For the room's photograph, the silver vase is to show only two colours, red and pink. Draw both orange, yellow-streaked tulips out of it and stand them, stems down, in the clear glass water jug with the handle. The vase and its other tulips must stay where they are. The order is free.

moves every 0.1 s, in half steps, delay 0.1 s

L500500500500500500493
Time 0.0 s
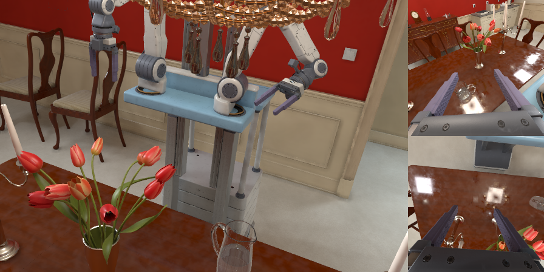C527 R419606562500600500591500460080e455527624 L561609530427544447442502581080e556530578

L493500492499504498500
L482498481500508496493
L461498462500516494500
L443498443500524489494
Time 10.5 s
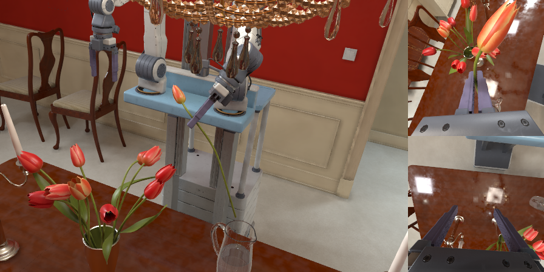C527 R419606562500600500591500460080e455527624 L499609483442579478498526597006e538530564

L510536498
L519566499496500500500
L524588501496502500500
L525606503493502498500
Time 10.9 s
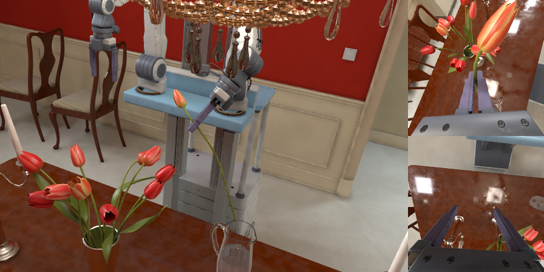C527 R419606562500600500591500460080e455527624 L501613483442578477498527596006e538530563

L524616506493500498500
L523622510493500498500
L524624512493500498500
L524624508
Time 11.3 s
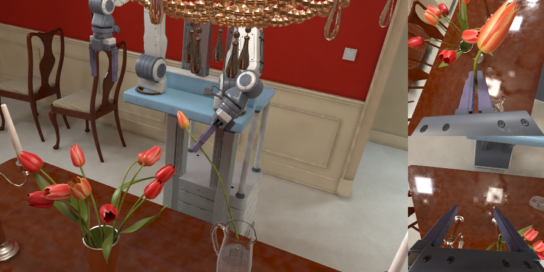C527 R419606562500600500591500460080e455527624 L504631483442577474499531595006e539533554

L525622503495500498500
L523618498
L522612496
L519594495
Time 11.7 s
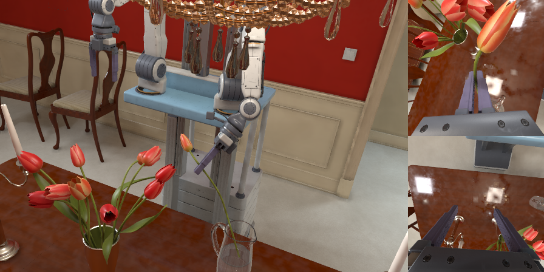C527 R419606562500600500591500460080e455527624 L508650484442577473499533594006e542540541

L515574494
L511558496
L509546496
L506530498
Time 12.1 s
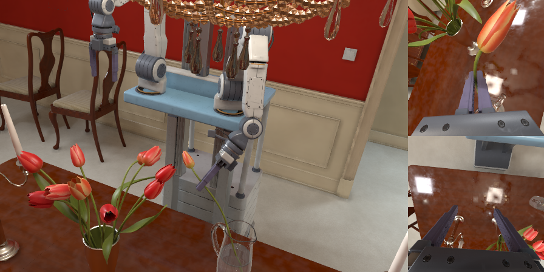C527 R419606562500600500591500460080e455527624 L510664483443577472499533594006e544548530

hold
hold
hold
hold
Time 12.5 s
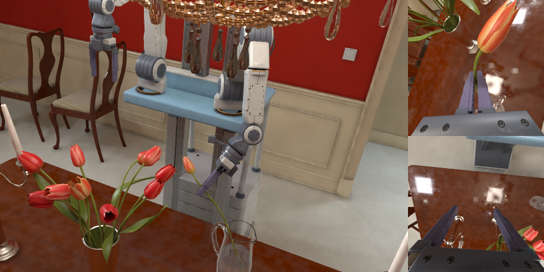C527 R419606562500600500591500460080e455527624 L511668483443577472499534594006e545550527

L500500500500500500540
L500500500500500500540
L500500500500500500540
L500500500500500500525
